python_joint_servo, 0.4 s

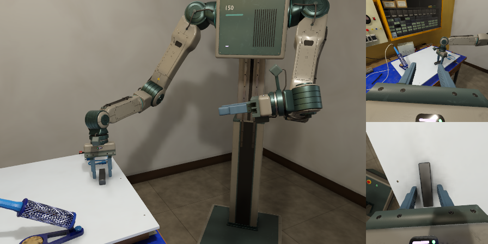R joints 16 28 70 33 -80 -42, 576 -477 14, 15 9 -98, 53 -85 0, 46. L joints 30 -5 80 74 -89 -77, 656 -8 320, 8 -98 -19, -99 -5 -15, 50. Torso joints 929. Camera 1426 121 524, -91 -30 -29, -31 95 -1
right.servo_j([0.278, 0.481, 1.222, 0.577, -1.402, -0.732])
right.gripper.move(0.046)
left.servo_j([0.527, -0.087, 1.404, 1.283, -1.551, -1.352])
left.gripper.move(0.050)
torso.move(0.929)

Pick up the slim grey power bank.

right.servo_j([0.276, 0.484, 1.229, 0.580, -1.407, -0.729])
right.gripper.move(0.006)
left.servo_j([0.527, -0.087, 1.405, 1.284, -1.551, -1.352])
